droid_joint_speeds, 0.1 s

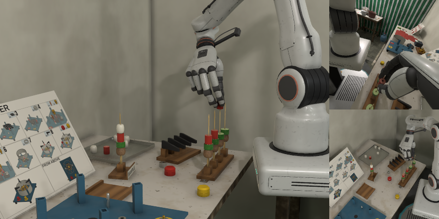R joints 52 12 111 -123 -114 91, 293 -226 227, -29 8 -96, 26 97 0, 15, tips 21 50 176, 33 86 178, 9 85 178, -14 59 86, -30 57 78. Torso joints 530. Base. Camera 278 1291 522, 13 -97 -21, -99 -13 0

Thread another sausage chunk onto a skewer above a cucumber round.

[0.00, 0.24, 0.14, -0.26, 0.50, -0.38, 1.00, 0.000, 0.000, 0.000, 0.000, 0.000, 0.000, 0.000, 0.000, 0.000, 0.000, 0.000, 0.000, 0.000, 0.000, 0.000, 0.000, 0.000, 0.000, 0.00]
